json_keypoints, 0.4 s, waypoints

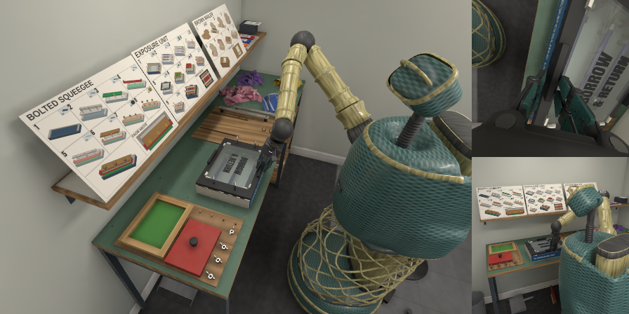R 526 -121 104, 26 -7 -96, 93 -26 26, 26. Camera 602 747 937, 5 -74 -68, -100 -8 2
{"arm": {"points": [494.8, -112.8, 219.2, 504.0, -115.0, 97.4, 547.0, -127.0, 109.7]}}

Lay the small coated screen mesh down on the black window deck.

{"arm": {"points": [521.7, -95.0, 286.9, 523.7, -91.9, 163.4, 576.6, -114.3, 177.9]}}
